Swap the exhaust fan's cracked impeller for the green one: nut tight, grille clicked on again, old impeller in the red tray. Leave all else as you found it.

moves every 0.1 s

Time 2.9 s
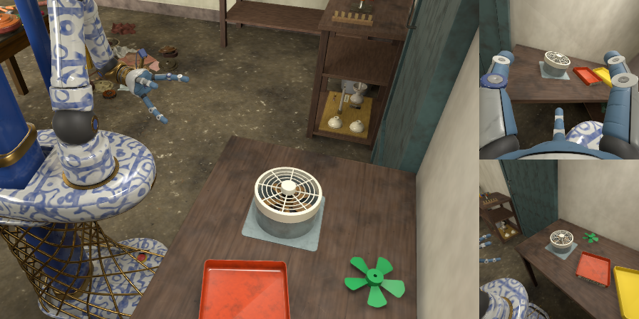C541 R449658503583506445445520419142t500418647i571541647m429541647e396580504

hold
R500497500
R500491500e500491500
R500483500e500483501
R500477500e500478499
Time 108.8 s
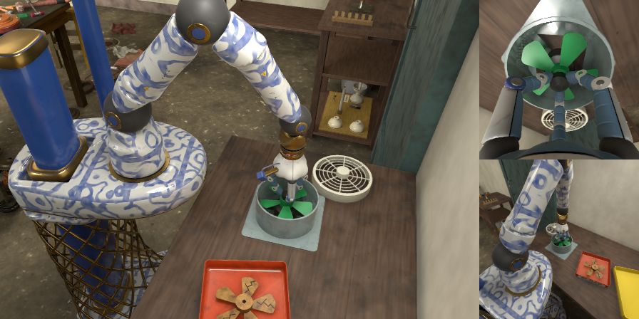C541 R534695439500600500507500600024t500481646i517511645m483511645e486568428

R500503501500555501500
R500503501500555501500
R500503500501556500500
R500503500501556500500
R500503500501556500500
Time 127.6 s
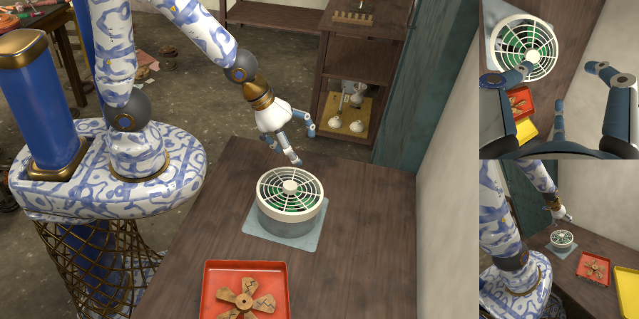C541 R535655440553585495573452451089t500447647i546526647m454526647e441549448

done
